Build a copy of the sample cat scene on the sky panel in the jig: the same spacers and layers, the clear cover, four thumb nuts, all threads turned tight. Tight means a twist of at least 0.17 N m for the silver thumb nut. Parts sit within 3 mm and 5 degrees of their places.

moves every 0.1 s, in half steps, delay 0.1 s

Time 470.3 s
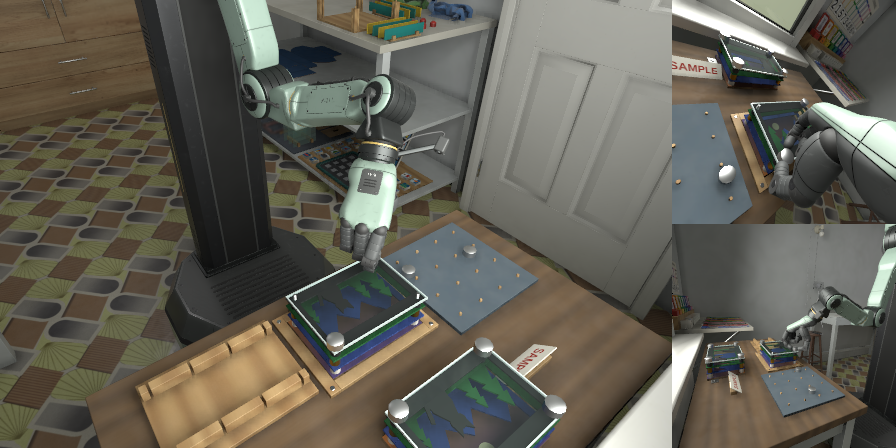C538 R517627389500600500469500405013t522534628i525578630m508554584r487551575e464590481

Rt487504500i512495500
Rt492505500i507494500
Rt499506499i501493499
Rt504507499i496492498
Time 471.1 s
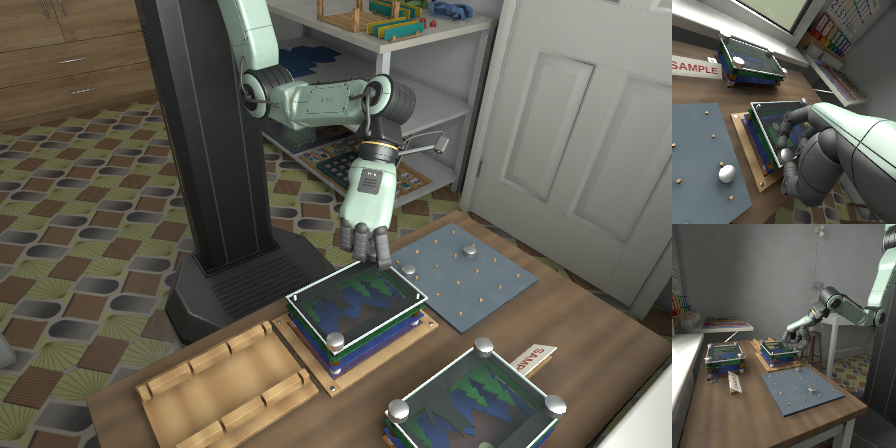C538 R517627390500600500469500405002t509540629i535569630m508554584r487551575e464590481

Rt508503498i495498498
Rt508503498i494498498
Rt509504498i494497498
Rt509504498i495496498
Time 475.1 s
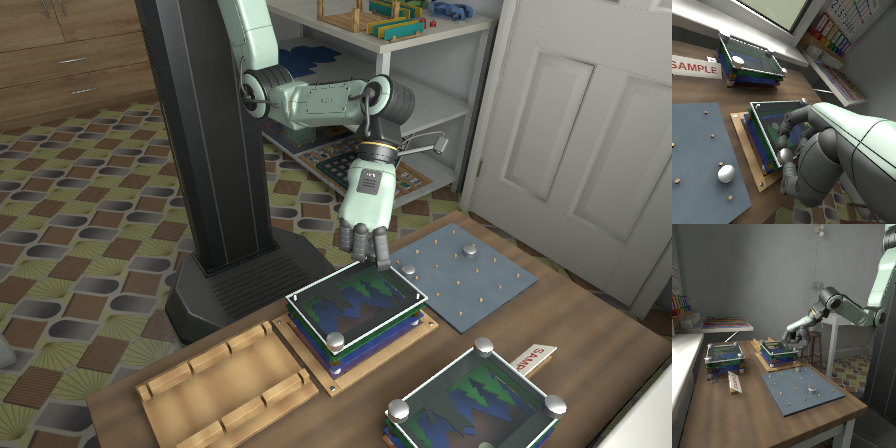C538 R516628390500600500469500405003t510540629i535569630m508554584r487551575e464590481

Rt509503498i494498498
Rt509504498i494497498
Rt509504497i495497498
Rt508505497i496495498
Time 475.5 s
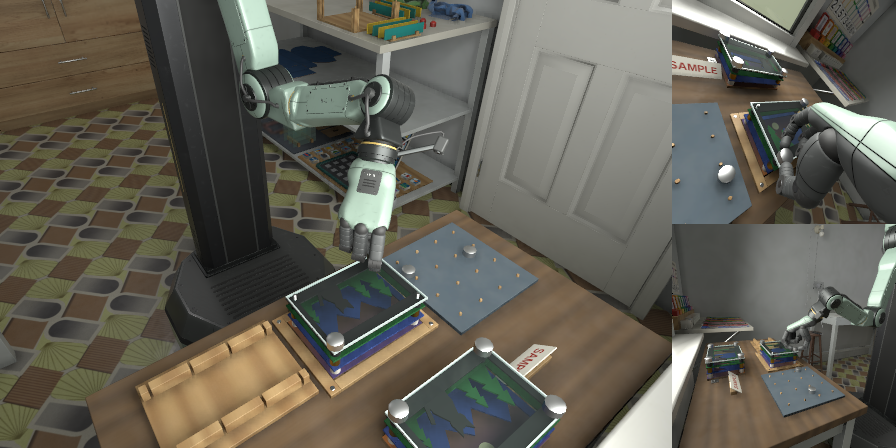C538 R516627390500600500469500405007t516537630i528574631m508554584r487551575e464590481

Rt504499499i497500500
Rt502499499i499502499
Rt501498499i500505499
Rt499498499i502504499
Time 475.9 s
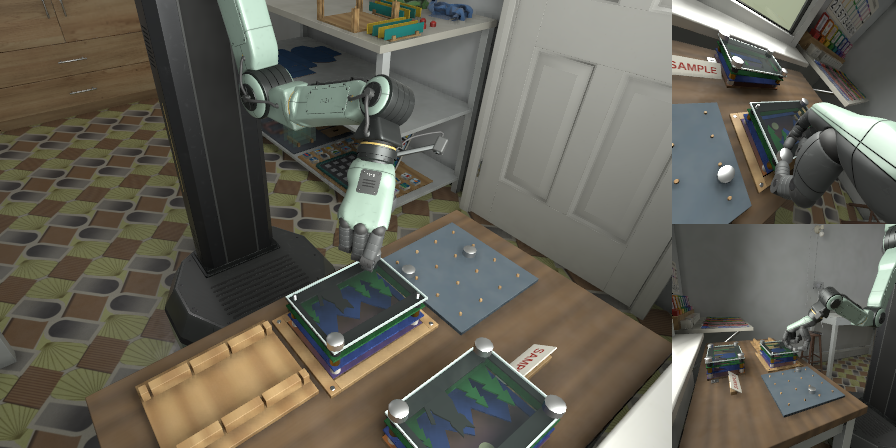C538 R516628390500600500469500405010t522535629i524576631m508554584r487551575e464590481

Rt494499499i506501500
R500500500t488501500i511497500
Rt487504500i513494500
Rt491505500i508494500
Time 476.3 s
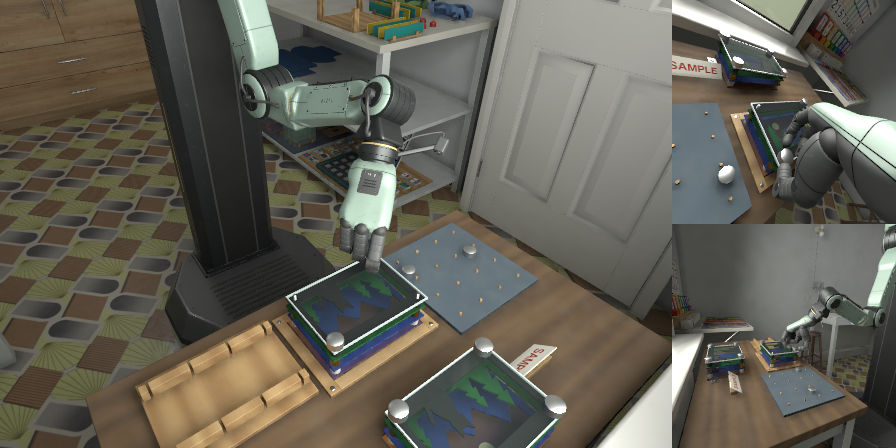C538 R517628389500600500469500405013t516534628i530578630m508554584r487551575e464590481

Rt498506500i502494500
Rt503507500i496493499
Rt505508499i495493498
Rt506505499
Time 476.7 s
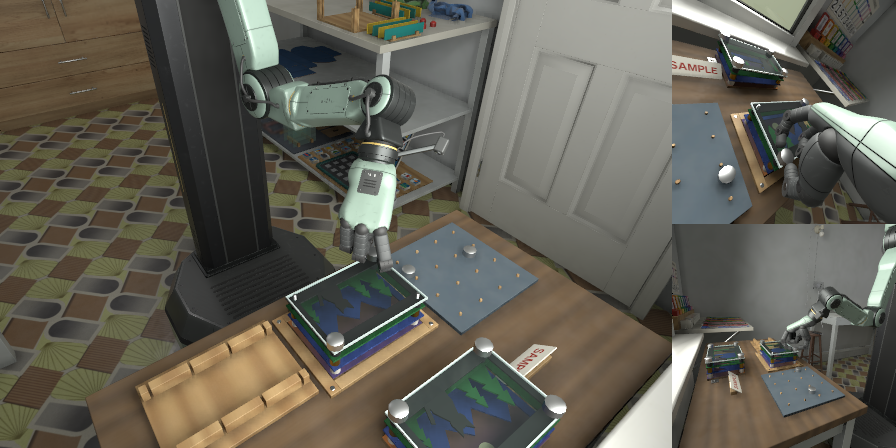C538 R517628389500600500469500405003t508539629i537570630m508554584r487551575e464590481

Ri497497499
Rt507503498i496498498
Rt508503498i495498498
Rt509503498i495498498
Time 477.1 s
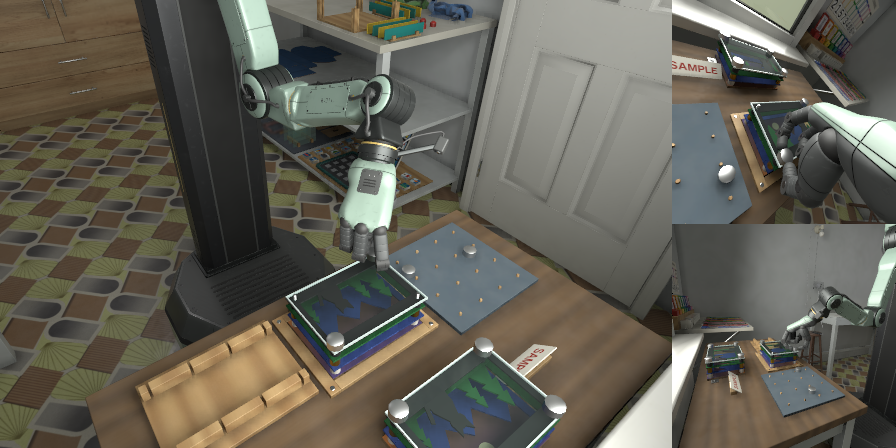C538 R517627390500600500469500405003t510539629i534570631m508554584r487551575e464590481

Rt509504498i495497498
Rt509504498i495497498
Rt508505497i495496497
hold
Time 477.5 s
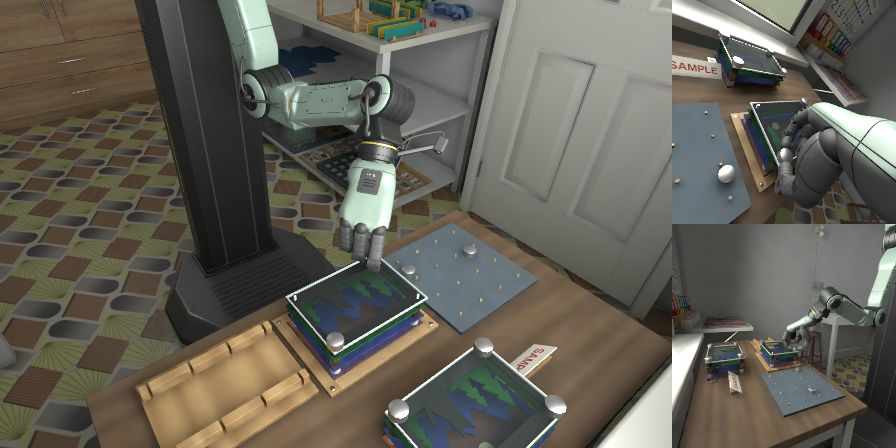C538 R516627390500600500469500405008t518537629i528574631m508554584r487551575e464590481

Rt503499499i498501500
Rt502498499i500504500
Rt500497499
Rt496499500i505502500
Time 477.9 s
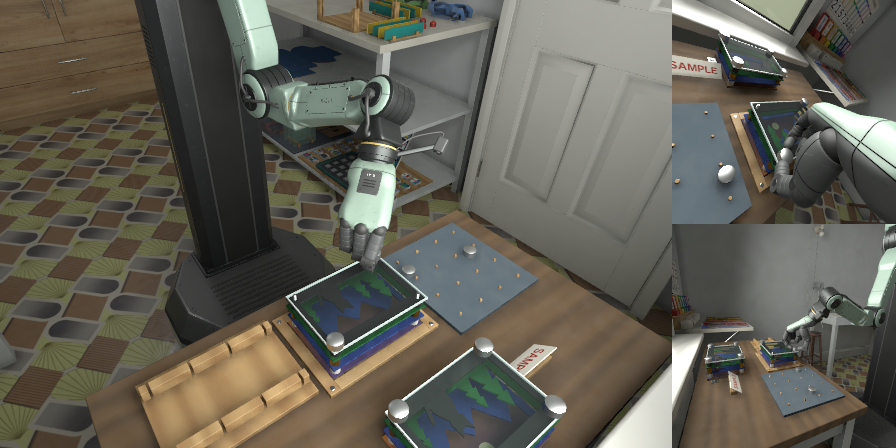C538 R516628389500600500469500405011t522535629i524576631m508554584r487551575e464590481

Rt490501500i509499500
Rt486503500i512496500
Rt488504500i510495500
Rt495505500i504494500
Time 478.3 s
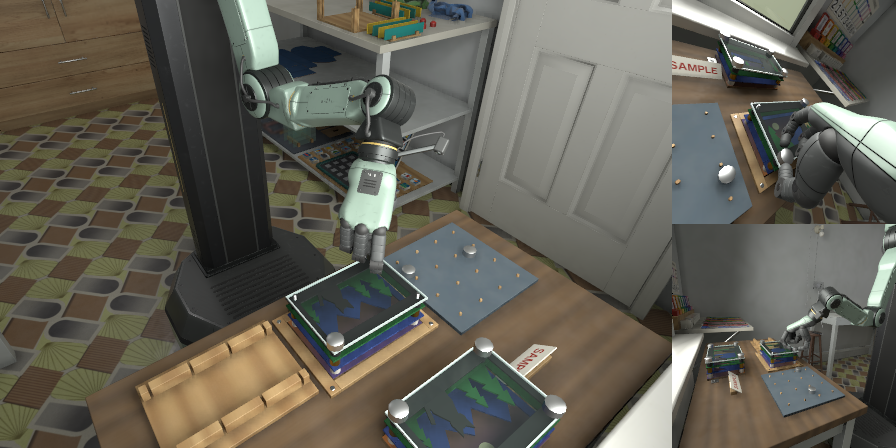C538 R517628389500600500469500405011t513535629i533577631m508554584r487551575e464590481

Rt502507499i499493498
Rt505508499i495492498
Rt506506499
hold
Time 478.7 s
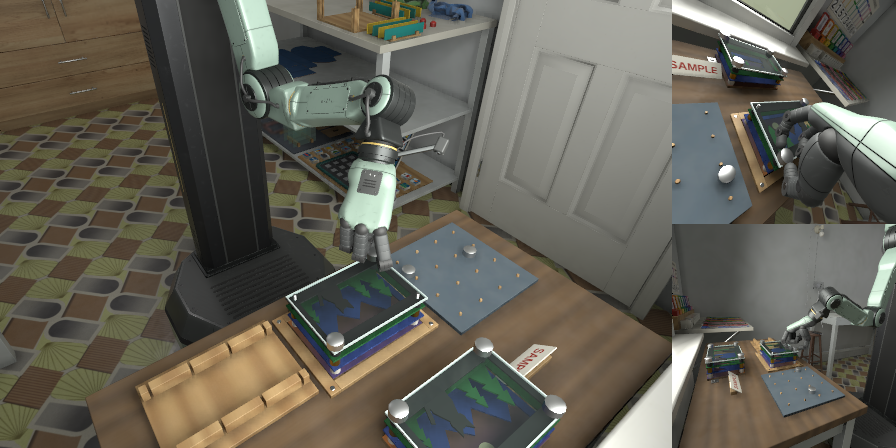C538 R516628390500600500469500405002t509540629i536569630m508554584r487551575e464590481

Rt506504498i496497498
Rt507504498i495498498
Rt509503498i495498498
Rt509504498i495498498
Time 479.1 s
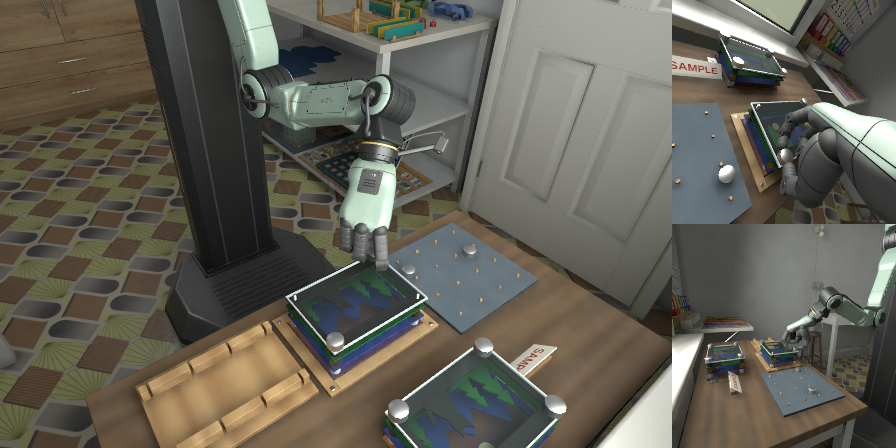C538 R517627390500600500469500405004t511539629i533570631m508554584r487551575e464590481

Rt509504497i495497497
Rt509505497i495496497
Ri496495498
Rt503499499i497500500
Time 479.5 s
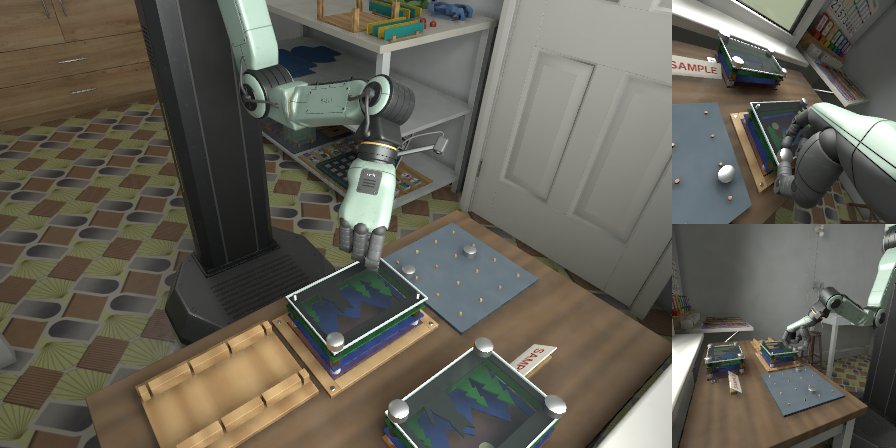C538 R516628390500600500469500405008t519537629i527574631m508554584r487551575e464590481

Rt502498499i499503500
Rt501498499i500505499
Rt498499499i503503499
Rt492500500i507500500
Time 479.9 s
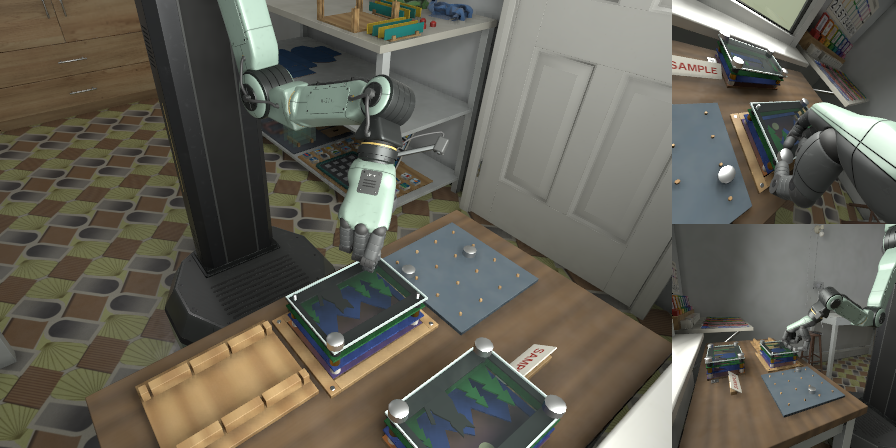C538 R517628389500600500469500405012t522534629i524577631m508554584r487551575e464590481

Rt487502500i511497500
Rt487504500i512495500
Rt493505500i507494500
Rt499506500i501493500
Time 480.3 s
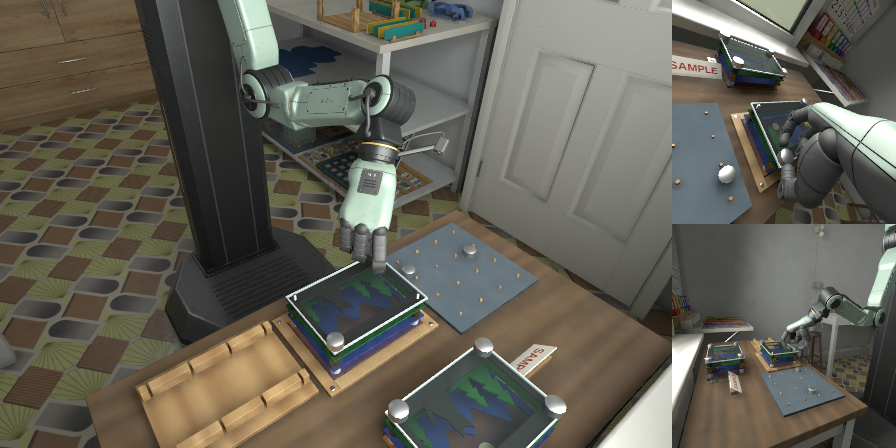C538 R517628389500600500469500405010t510536628i536576630m508554584r487551575e464590481

Rt504507499i496492498
Rt505508499i495493498
Rt506505499
Ri496497499
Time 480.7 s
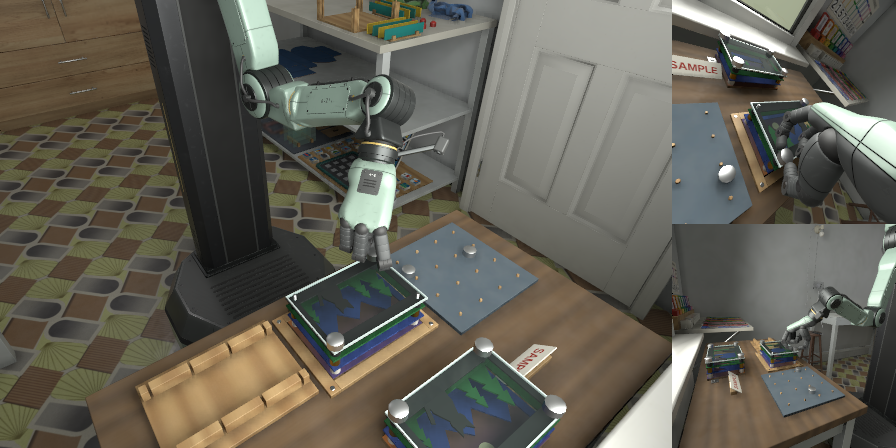C538 R517628390500600500469500405002t509540629i536569630m508554584r487551575e464590481

Rt507503498i496498498
Rt508503498i495498498
Rt509504497i495498497
Rt509504497i494497497
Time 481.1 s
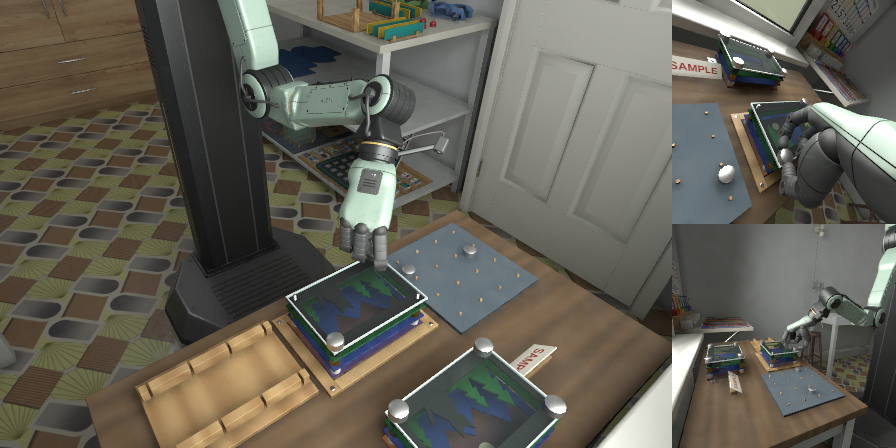C538 R517627390500600500469500405005t512538629i533571631m508554584r487551575e464590481

Rt509505497i495497497
Ri495495498
Rt506505498
Rt502499500i498501500
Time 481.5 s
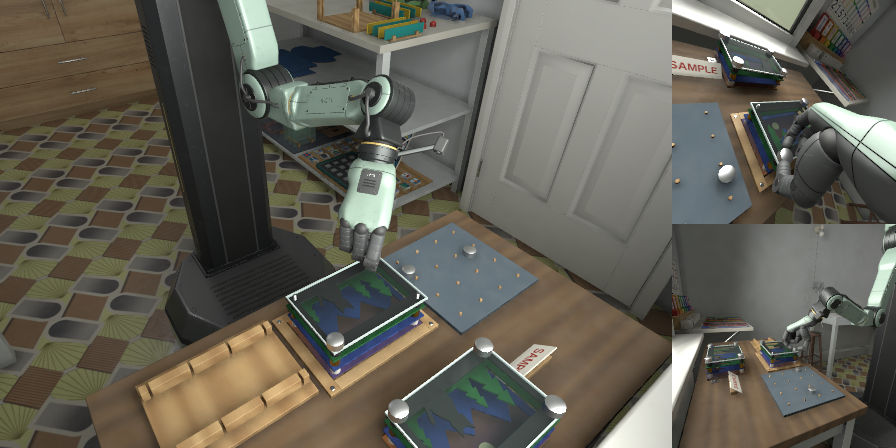C538 R516628390500600500469500405008t520537629i525575631m508554584r487551575e464590481

Rt501497499i500504499
Rt499498499i501504499
Rt495499499i506502499
Rt489501500i510498500
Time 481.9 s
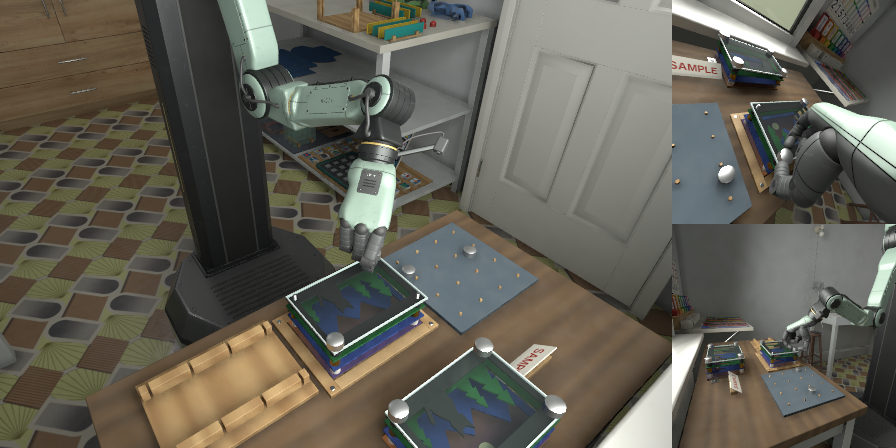C538 R517628389500600500469500405013t522534628i524578630m508554584r487551575e464590481

Rt487503500i513495500
Rt490505500i509494500
Rt496506500i503494500
Rt502507499i497493499
